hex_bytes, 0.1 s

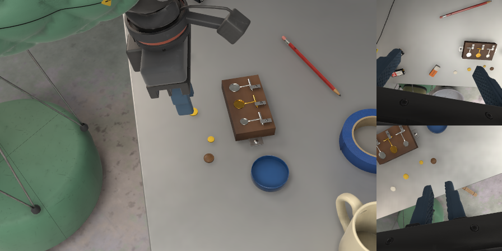R -28 485 384, 15 99 0, -1 0 -100, 19. L 117 400 666, 0 100 0, -1 0 -100, 110. Camera 670, -4 82 57, 100 5 0

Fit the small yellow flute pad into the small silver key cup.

82777791780483E7FFD3A800800800800800800000
